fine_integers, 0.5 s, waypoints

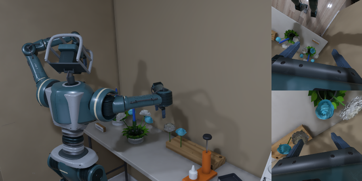R 556 -267 244, 22 5 -97, 56 81 17, 94. L 339 240 576, 0 0 -100, 0 100 0, 110. Base. Camera -1009 -1113 1037, 79 52 -33, 54 -84 -5
55588,-26708,24433,9016,27964,1783,9445,33878,24000,57563,-18,31412,19,11000,0,0,0

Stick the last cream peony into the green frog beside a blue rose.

55682,-26580,24366,8997,27964,1659,9445,33952,24140,57498,-20,31410,0,11000,-3570,77,-1148
